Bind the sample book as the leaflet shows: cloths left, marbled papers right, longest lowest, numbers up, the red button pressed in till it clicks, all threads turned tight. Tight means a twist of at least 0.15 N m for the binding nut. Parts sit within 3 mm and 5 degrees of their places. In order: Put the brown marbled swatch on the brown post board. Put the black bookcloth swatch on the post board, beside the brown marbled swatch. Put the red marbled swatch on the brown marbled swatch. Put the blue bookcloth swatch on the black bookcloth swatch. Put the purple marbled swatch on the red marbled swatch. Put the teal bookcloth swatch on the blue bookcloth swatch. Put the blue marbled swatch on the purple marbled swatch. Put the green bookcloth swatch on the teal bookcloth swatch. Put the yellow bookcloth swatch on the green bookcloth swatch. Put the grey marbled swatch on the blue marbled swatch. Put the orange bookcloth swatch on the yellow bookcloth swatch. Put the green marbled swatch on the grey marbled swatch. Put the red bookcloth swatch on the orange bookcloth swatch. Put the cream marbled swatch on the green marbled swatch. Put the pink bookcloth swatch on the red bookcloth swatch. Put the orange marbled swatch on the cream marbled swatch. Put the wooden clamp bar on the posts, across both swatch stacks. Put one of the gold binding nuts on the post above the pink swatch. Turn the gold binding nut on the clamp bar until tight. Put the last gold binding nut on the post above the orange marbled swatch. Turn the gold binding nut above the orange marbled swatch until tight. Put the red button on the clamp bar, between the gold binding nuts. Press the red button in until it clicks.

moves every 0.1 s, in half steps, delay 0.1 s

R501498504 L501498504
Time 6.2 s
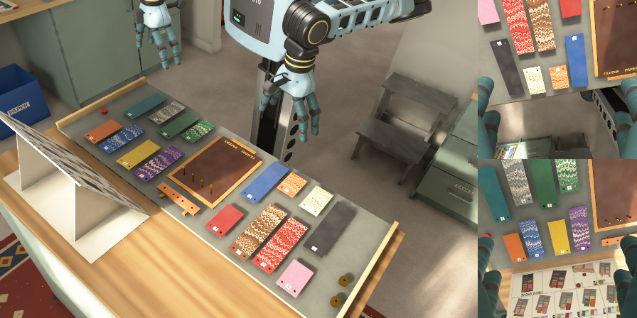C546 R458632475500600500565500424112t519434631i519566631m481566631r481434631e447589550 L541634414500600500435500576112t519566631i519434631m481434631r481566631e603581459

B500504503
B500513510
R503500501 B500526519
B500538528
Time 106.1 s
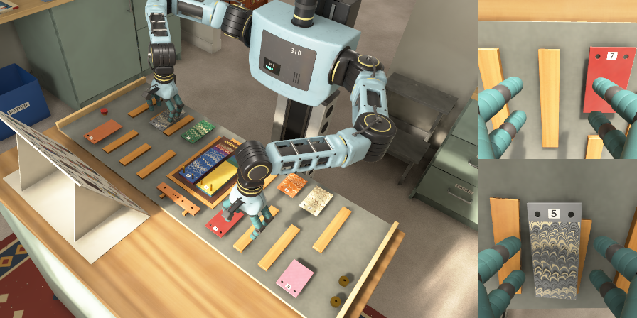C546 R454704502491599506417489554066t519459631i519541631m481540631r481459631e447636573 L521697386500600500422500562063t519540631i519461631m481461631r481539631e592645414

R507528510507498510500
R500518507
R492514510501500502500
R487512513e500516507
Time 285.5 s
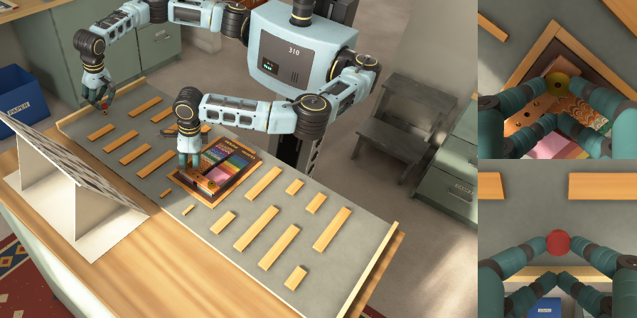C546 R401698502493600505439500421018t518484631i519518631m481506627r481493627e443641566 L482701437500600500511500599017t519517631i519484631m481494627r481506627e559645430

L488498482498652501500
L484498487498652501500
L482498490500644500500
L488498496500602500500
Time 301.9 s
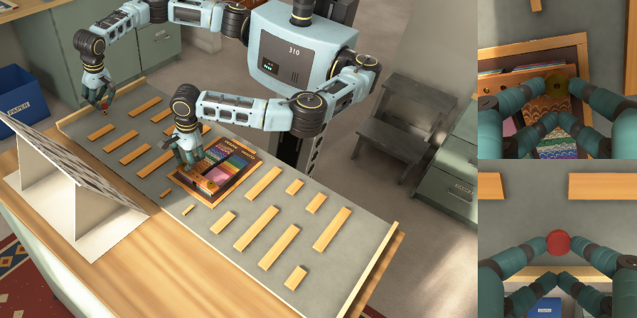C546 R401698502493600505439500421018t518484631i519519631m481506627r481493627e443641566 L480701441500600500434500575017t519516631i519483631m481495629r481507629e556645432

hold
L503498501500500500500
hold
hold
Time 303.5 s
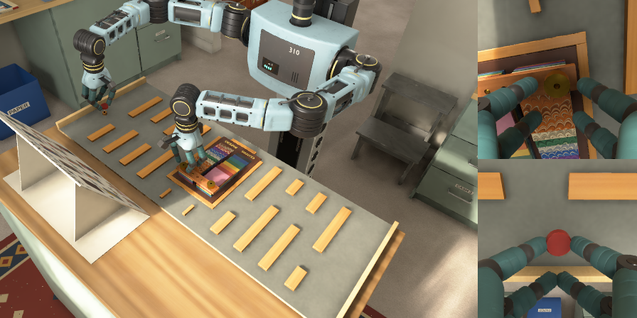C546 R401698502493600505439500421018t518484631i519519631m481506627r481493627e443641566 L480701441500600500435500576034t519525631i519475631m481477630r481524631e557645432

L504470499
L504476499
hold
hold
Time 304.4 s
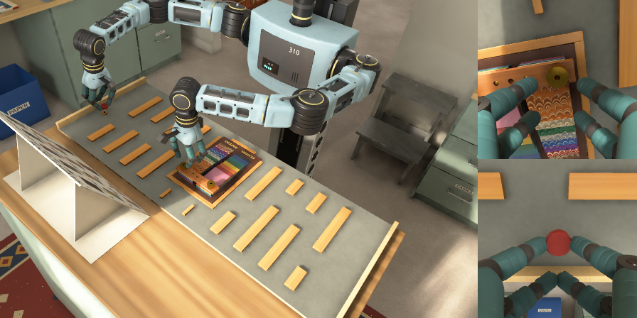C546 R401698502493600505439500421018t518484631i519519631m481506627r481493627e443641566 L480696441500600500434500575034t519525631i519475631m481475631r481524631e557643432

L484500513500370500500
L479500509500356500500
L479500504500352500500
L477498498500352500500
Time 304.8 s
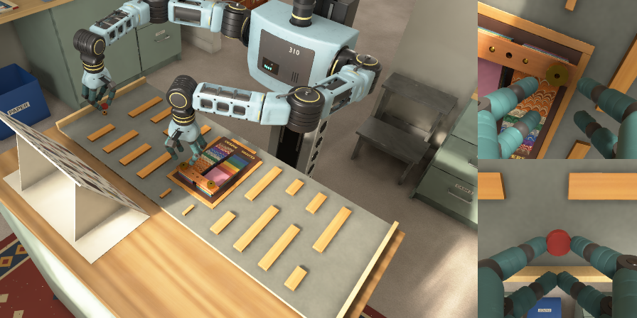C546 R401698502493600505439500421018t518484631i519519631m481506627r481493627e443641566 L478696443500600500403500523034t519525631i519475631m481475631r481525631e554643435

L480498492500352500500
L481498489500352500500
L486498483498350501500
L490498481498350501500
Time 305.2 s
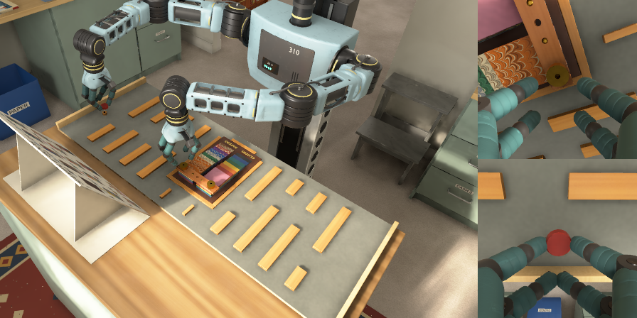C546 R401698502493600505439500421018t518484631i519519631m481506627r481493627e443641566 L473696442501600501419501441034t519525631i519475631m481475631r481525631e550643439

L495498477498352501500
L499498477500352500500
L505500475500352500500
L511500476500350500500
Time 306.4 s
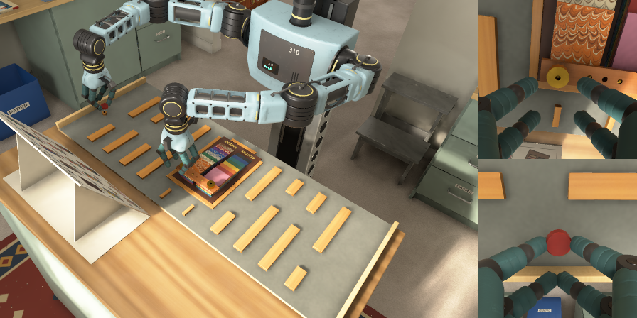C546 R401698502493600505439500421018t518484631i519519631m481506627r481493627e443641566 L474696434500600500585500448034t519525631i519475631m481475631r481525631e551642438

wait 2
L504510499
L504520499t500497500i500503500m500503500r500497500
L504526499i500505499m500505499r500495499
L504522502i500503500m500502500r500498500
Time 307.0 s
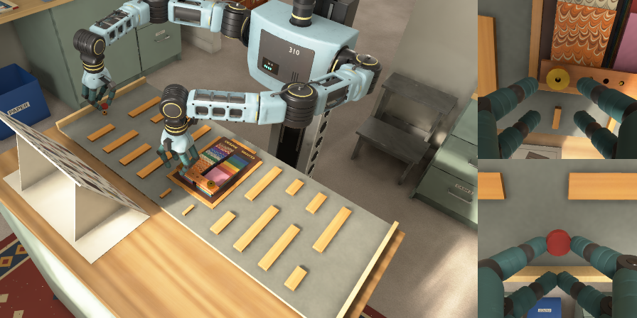C546 R401698502493600505439500421018t518484631i519519631m481506627r481493627e443641566 L474698434500600500585500448033t519525631i519475631m481476631r481524631e551643438

L504514502t500497500i500506499m500506499r500494499
Lt500501500i500499500m500499500r500500501
Lt500500501i500499500r500501500
Lm500498501
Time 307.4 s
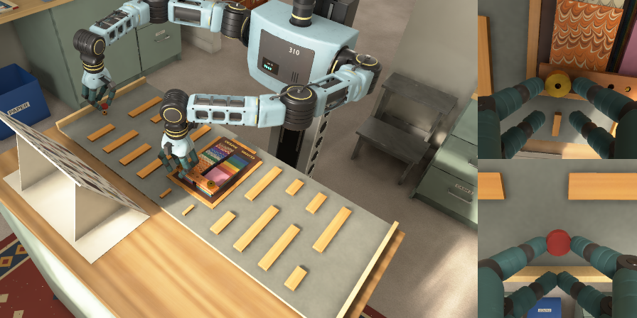C546 R401698502493600505439500421018t518484631i519519631m481506627r481493627e443641566 L474701434500600500585500448025t519521631i519480630m481480630r481519631e551644438

hold
Lr500501500
Lt500500499
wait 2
L504500499
L504502499t500496500i500504500m500506499r500496500
hold
Lt500496500m500505500r500496500
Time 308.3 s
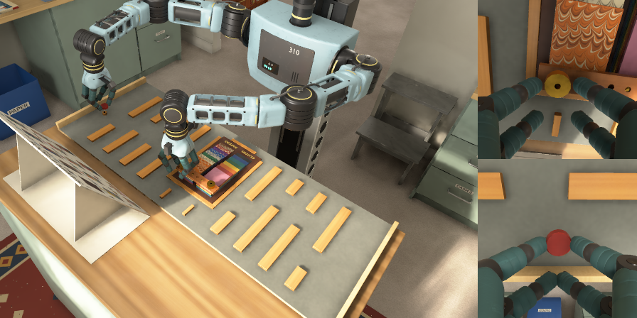C546 R401698502493600505439500421018t518484631i519519631m481506627r481493627e443641566 L474701434500600500585500448026t519521631i519479631m481479631r481521631e551644438

Lt500501500i500499500m500504500r500496500
Lm500504500r500496500
Lm500505500r500496500
Lm500504500r500496500
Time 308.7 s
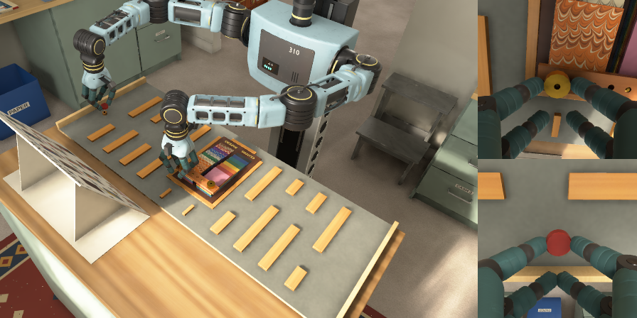C546 R401698502493600505439500421018t518484631i519519631m481506627r481493627e443641566 L474701433500600500585500448024t519520631i519480631m481485631r481516631e551644438

Lm500504500r500496500
Lm500501500r500498500
Lt500493498i500511497m500510496r500491496
Lt500496500i500504500m500501500r500498500
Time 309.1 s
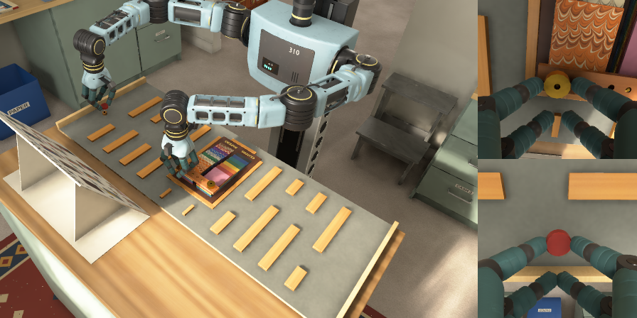C546 R401698502493600505439500421018t518484631i519519631m481506627r481493627e443641566 L474702433500600500585500448024t519520631i519480631m481490631r481512631e551644438

Lt500501500i500499500r500501500
Lt500494498i500510497m500507497r500492497
Lt500487495i500522491m500519490r500481491
Lt500482492i500528486m500524485r500476486
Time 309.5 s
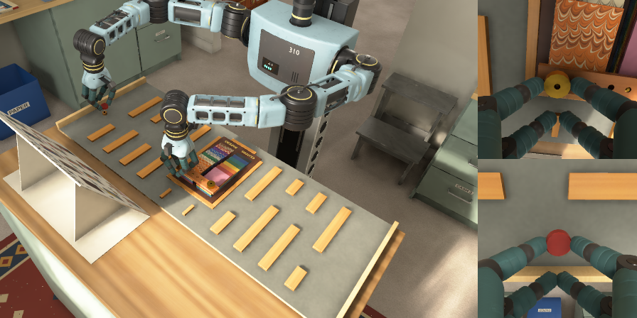C546 R401698502493600505439500421018t518484631i519519631m481506627r481493627e443641566 L474701433500600500585500448021t519518630i519481631m481493630r481508629e551644438

Li500526487m500522486
Rt500510496i500481492 L503498501500508500500i500527487m500522486r500478487
L501498502500522500500
L501498504500534500500
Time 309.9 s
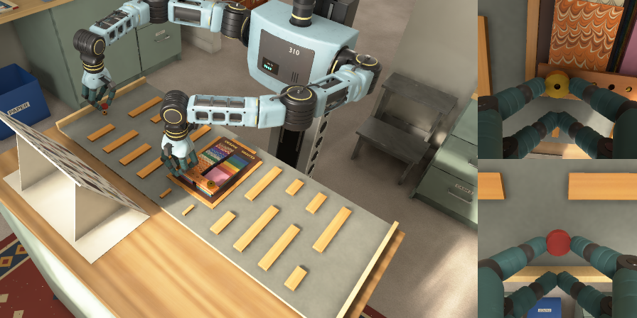C546 R401698502493600505439500421018t518484631i519518631m481506627r481493627e443641566 L474702433500600500584500446018t519517630i519483630m481495629r481505629e551644438

L499498506500542500500
L501498504500536500500
L502498503500524500500
hold
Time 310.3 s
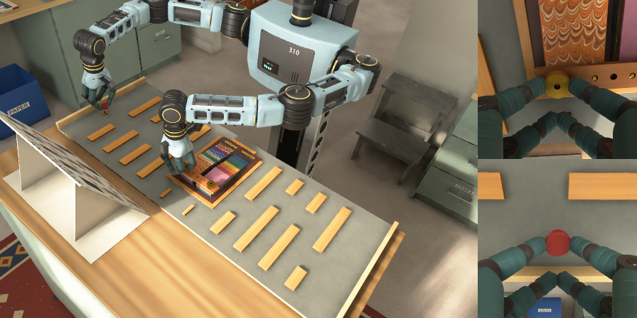C546 R401698502493600505439500421018t518484631i519518631m481506627r481493627e443641566 L473702434500600500571500429017t519516629i519483630m481495629r481505629e550645439

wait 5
L506496501
hold
hold
hold
L504496502500514500500
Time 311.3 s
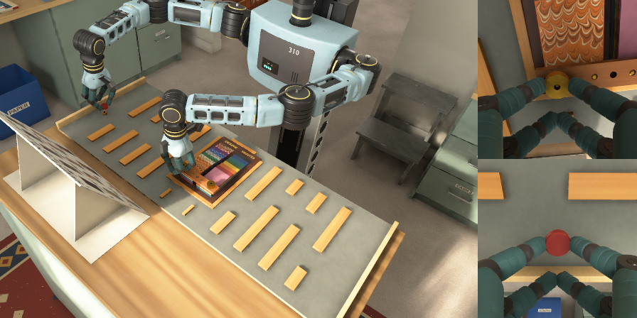C546 R401698502493600505439500421018t518484631i519518631m481506627r481493627e443641566 L473702434500600500569500428016t519516629i519483630m481495629r481505629e550645439

L502496503500528500500
L500498507500540500500
L500498507500542500500
L502498506500532500500
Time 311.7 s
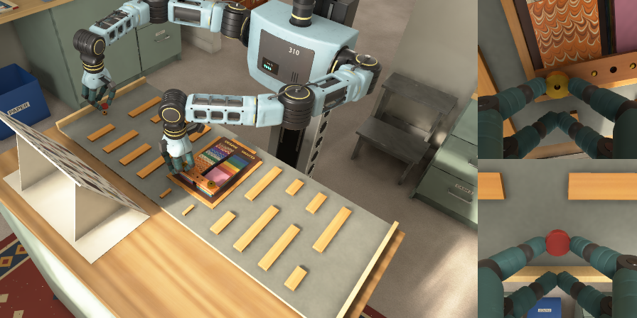C546 R401698502493600505439500421018t518484631i519518631m481506627r481493627e443641566 L473701435500600500560500420016t519516629i519484630m481495629r481505629e550645439

hold
hold
hold
hold
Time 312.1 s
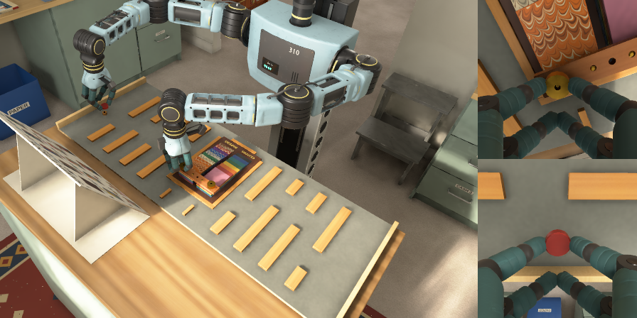C546 R401698502493600505439500421018t518484631i519518631m481506627r481493627e443641566 L473701435500600500548500412016t520516629i519484630m481495629r481505629e550645440

L502498503501516502500t499485494i501526486
L502498506501530502500
L503498505500530500500
hold
L504498502
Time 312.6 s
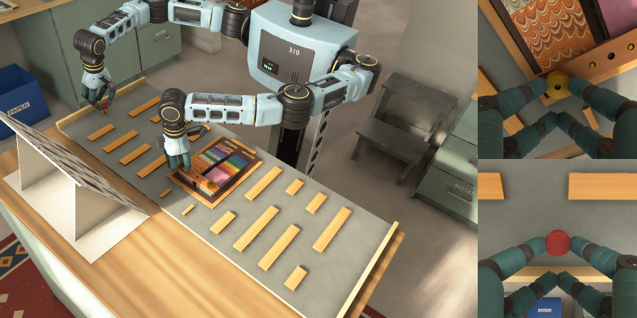C546 R401698502493600505439500421018t518484631i519518631m481506627r481493627e443641566 L472701436500600501538501407016t519516629i519484630m481495629r481505629e549645440

hold
hold
R519496490500508500500 Lt499488496i501520491m500517491r500483491
R540496476500518500500 Lt500496498i500507497m500506497r500494497
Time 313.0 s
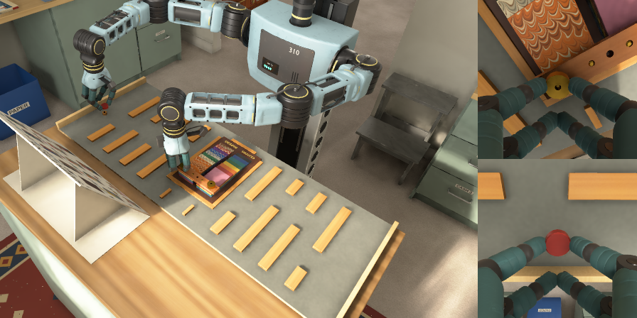C546 R401698502493600505439500421018t518484631i519518631m481506627r481493627e443641566 L472701436500600500535500406016t519516629i519484630m481495629r481505629e549645440

R568494458499530498500 Lt500501500i500499500m500499500r500501500
R590494441499540498500 L504494499t500503500i500497500m500497500r500503500
R604494432496546498500 L504476499t500504500i500495500m500495500r500505500
R610494428496548498500e498494456 L511456495t499506501i500494500m500487501r500512501
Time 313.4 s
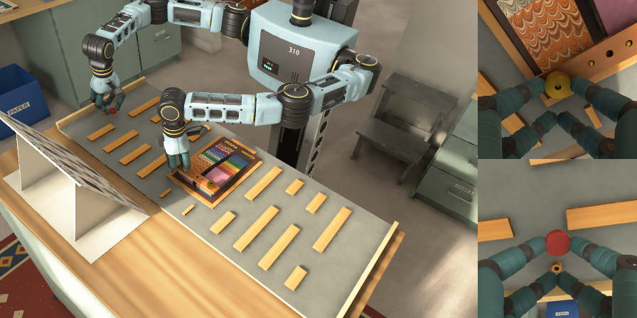C546 R412697495495600506426500433018t518484631i519518631m481506627r481493627e443641564 L472701436501600500535500406022t520519630i519481630m481492629r481508629e549645440

R612494426496548498500e499488448 L541448478t499504501m500487501r500512501
R612492426498550497500 L575454458t499500501i500499500m500490501r500510501
R614492425498550497500 L604472439i500501501m500494501r500506501
R614492425497550499500 L619486429
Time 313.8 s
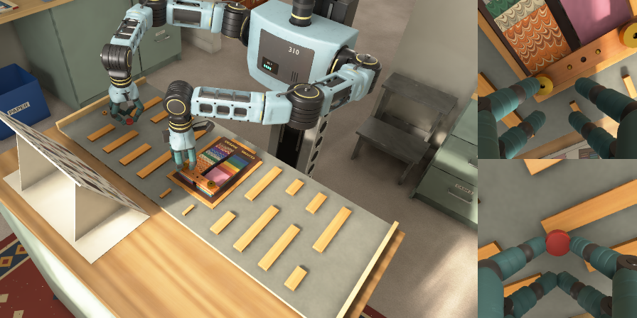C546 R430696482497600505410500456018t518484631i519518631m481506627r481493627e443639556 L479694432500600500535500406030t519523631i519477630m481480630r481520630e554641435

R614494425497550499500 L624496426
R611494429496550498500e513494425 L625500428
R611494429496550498500e518490421 L625502428t500501500
R610492428496548498500e523490418 L625502428
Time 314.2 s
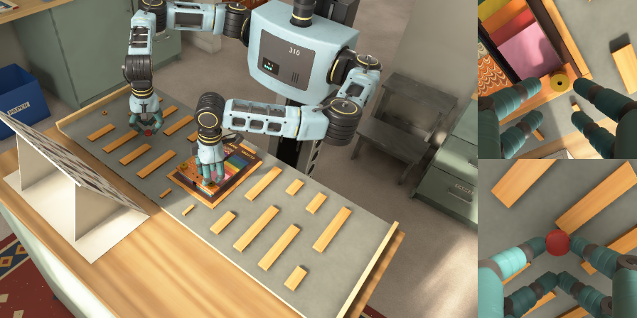C546 R448696469499600505401500484018t518484631i519518631m481506627r481493627e444639545 L499693419499600500535500406028t518522631i519478631m481478631r481522631e573640421

R612492426497548499500e529488414 L620502428
R612492426496548501500 L615502432
R612494426496550501500 L605502438
R609494429494550499500 L592502447
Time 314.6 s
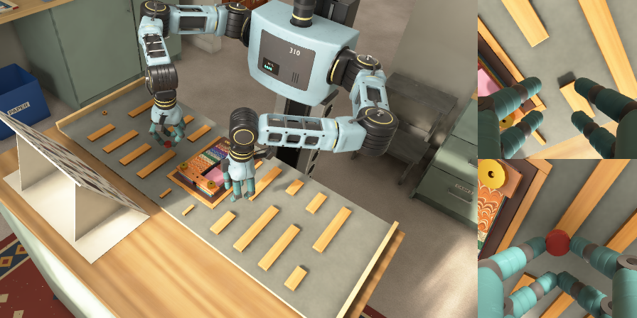C546 R466695456500600504401499512018t518484631i519518631m481506627r481493627e448636531 L518693407499600500535500406029t518523631i519478631m481478631r481522631e592641415

R606494433494550499500 L577502457
R598496438496550501500 L561500465
R586500446496550501500e552494433 L544500476500500500500
R574504452496548501500 L531498485
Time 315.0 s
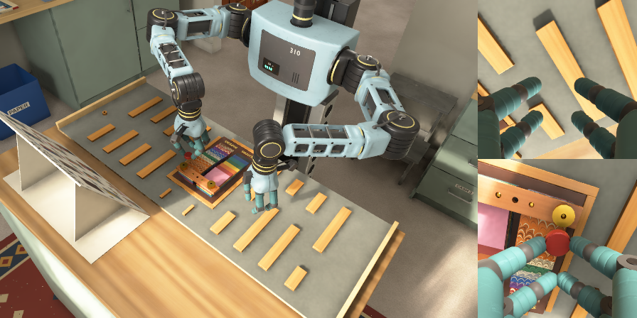C546 R484694444500600502408499540018t518484631i519518631m481506627r481493627e456636517 L530693399500600500535500406029t518523631i519478631m481478631r481522631e605642414

R555516464496540501500 L517498493
R538524475497532499500 L508498497
R523528487
R511524495
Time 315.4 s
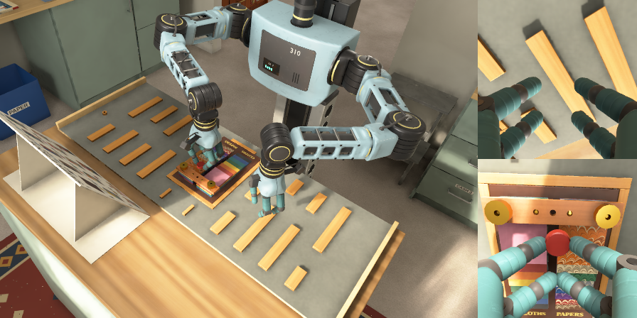C546 R493697438500600501420500560018t518484631i519518631m481506627r481493627e463636509 L533693397499600500535501406029t518523631i519478631m481478631r481522631e608642414

R504514499498502501500
R501506502
hold
hold
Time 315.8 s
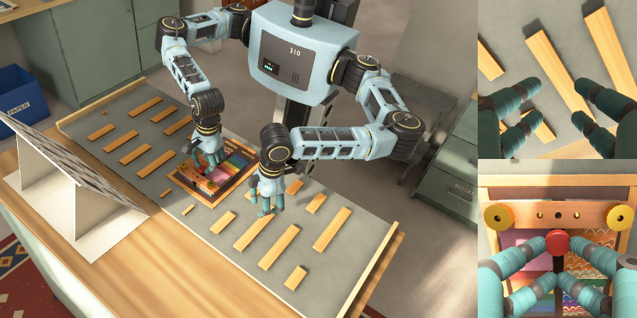C546 R494699437500600500421500561018t518484631i519518631m481506627r481493627e464638507 L533694397500600500535501406029t518523631i519478631m481478631r481522631e608642414

hold
Ri500483493
L498498504
R498498504 L496498505
L494498506
hold
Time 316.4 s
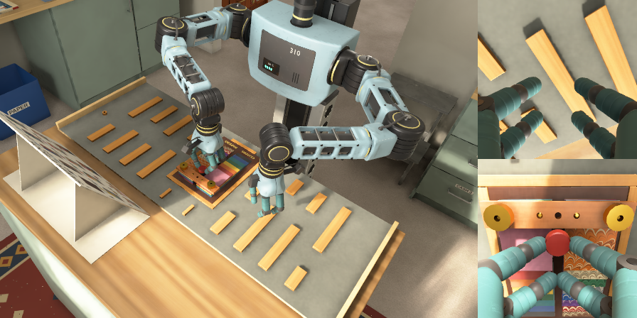C546 R494699437500600500421500561018t518484631i519518631m481506627r481493627e463638507 L533693397500600500535501406029t518523631i519478631m481478631r481522631e608642414

hold
hold
R498500501
R492500491502500503500
R484500479504500507500
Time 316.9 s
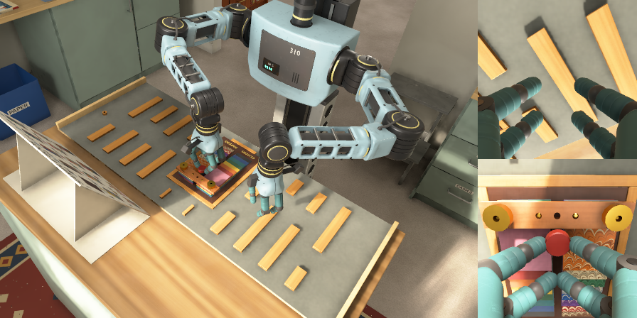C546 R494699437500600500421500561018t518484631i519518631m481506627r481493627e463638508 L532693398500600500535500406029t518523631i519478631m481478631r481522631e608642414

R483502478505500508500
R488504482504500507500
R492506491
R496506498
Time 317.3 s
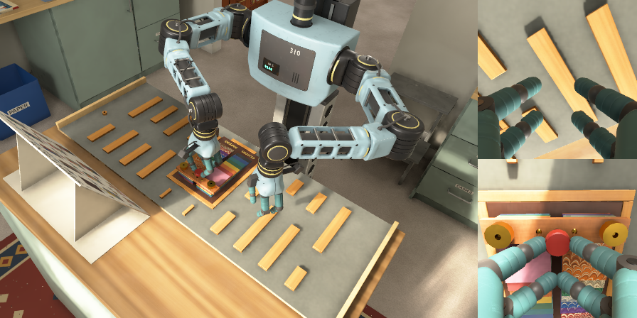C546 R491700434496600503421495561018t518484631i519518631m481506627r481493627e467638504 L533694397500600500535500406029t518523631i519478631m481478631r481522631e608642414

R499508503
R499510503
hold
hold
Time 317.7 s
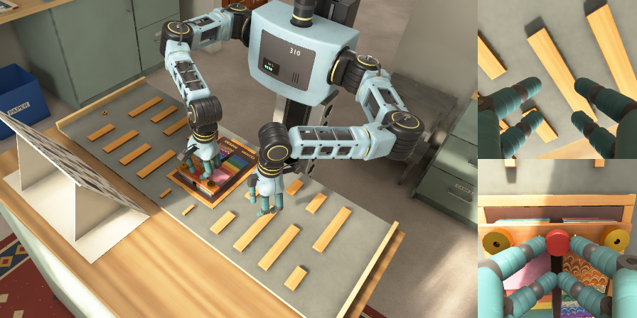C546 R491701433495600503421494561018t518484631i519518631m481506627r481493627e468639503 L532693398500600500535500406029t518523631i519478631m481478631r481522631e608642414

hold
Rt500508498i500487496m500497499r500503499
Rt500503500i500495499m500499500r500501500
Rt500499500i500501500m500501500r500499500
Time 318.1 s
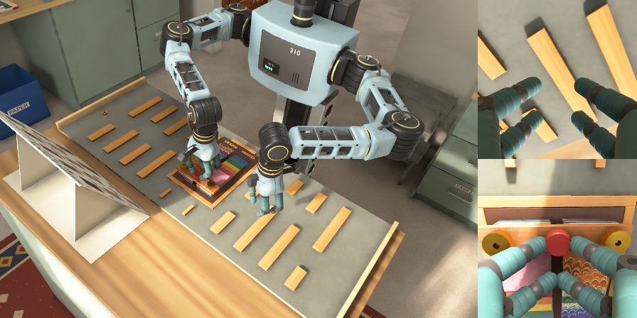C546 R491701433495600503421494561018t518484631i519518631m481506627r481493627e468639503 L533693398500600500535500406029t518523631i519478631m481478631r481522631e608642414

Rt500496500i500503500m500503500r500497500
Rt500494500i500504499m500505500r500495500
Rt500495500
Ri500501499
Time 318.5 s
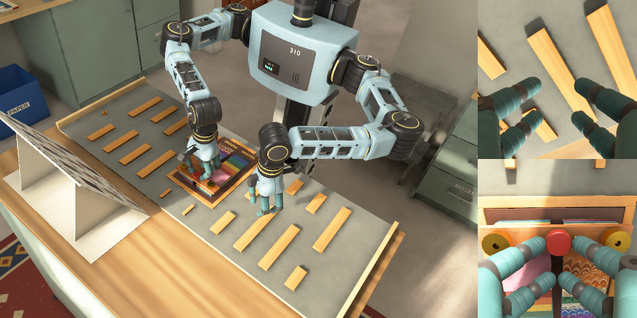C546 R490702433495600503421494561024t518482631i519522631m481509627r481490627e468639503 L533694398500600500535501406029t518523631i519478631m481478631r481522631e607642414

Rt500497500i500499500
Rt500497500
R501492504t500497501
R499484503t500497501
R499478503m500503501r500498501
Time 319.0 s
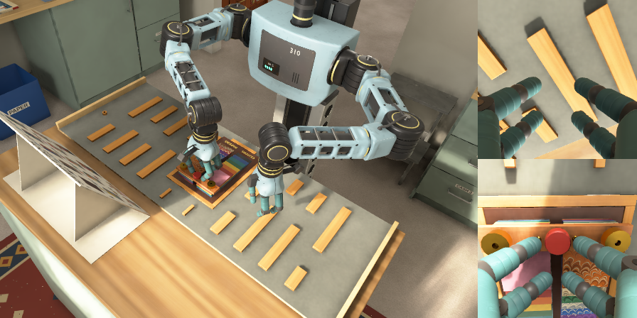C546 R490701433495600503421494561029t518477631i519522631m481511627r481487627e468639503 L533693398500600500535501406029t518523631i519478631m481478631r481522631e608642414

R499476503t500504501i500496501m500503504r500498504
R498482504t500505500
Rt500505500i500496500m500500502
Rt500506500i500495500m500497501r500503501
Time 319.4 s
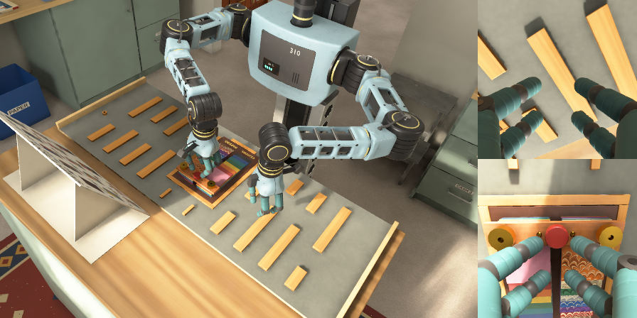C546 R490698433495600503421494561022t518480631i519519631m481514631r481485631e468638504 L533693398500600500535501406029t518523631i519478631m481478631r481522631e608642414

Rt500506500i500494500m500495500r500505500
Rt500506500m500495500r500505500
Rt500506500i500495500m500495500r500506500
Rt500506500i500494500m500495500r500505500
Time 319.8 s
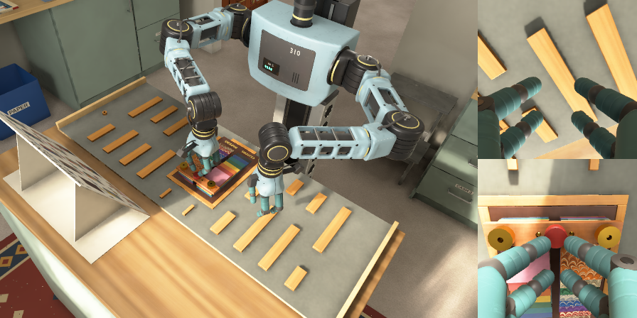C546 R490698433495600503421494561010t518487631i519513631m481510631r481490631e467637504 L533693398500600500535501406029t518523631i519478631m481478631r481522631e608642414

Rt500506500i500494500m500495500r500505500
R499500503t500506500i500494500r500504500
R499502503t500502499i500498499r500503499
R499504503t500505497i500493496m500491496r500509496
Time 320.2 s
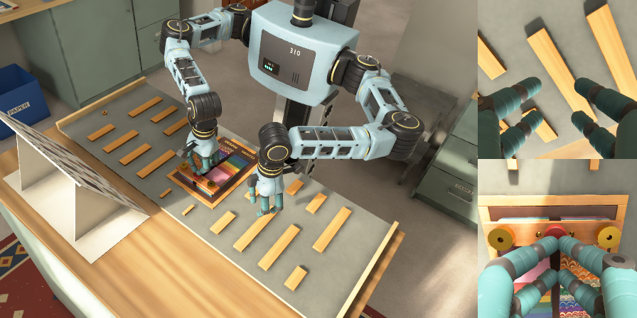C546 R490698433495600503421494561000t518494632i519508632m481507632r481493632e468637504 L533693398500600500535501406029t518523631i519478631m481478631r481522631e608642414

R499504503t500505498i500493497m500492497r500508497
R499506503t500504499i500494498
R499506503
R501508504
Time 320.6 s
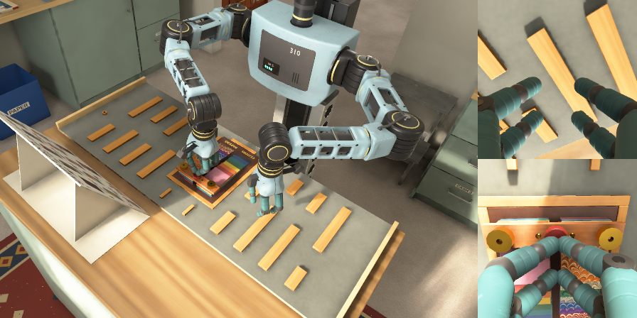C546 R490699433495600503421494561000t518495631i519507631m481506632r481494632e468638504 L533693398500600500535501406029t518523631i519478631m481478631r481522631e608642414

R501510504m500493497r500507497
R499510503t500502499i500494498m500494497r500506497
R499512503t500506497i500489495m500488494r500512494
Rt500510495i500483491m500482490r500518490
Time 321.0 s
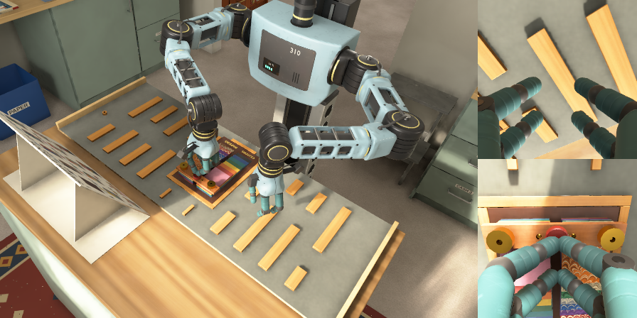C546 R490699433495600503421495561000t519496631i519508631m481506632r481494632e467638504 L533693398500600500535500406029t518523631i519478631m481478631r481522631e607642414

Ri500482491r500518490
hold
Ri500483492m500482491r500518491
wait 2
R498490504t500507496i500486493m500486492r500514492
R497470507t500494500i500500498m500500497r500500497e501480502
R487440523t500481501i500516500m500517499r500483499
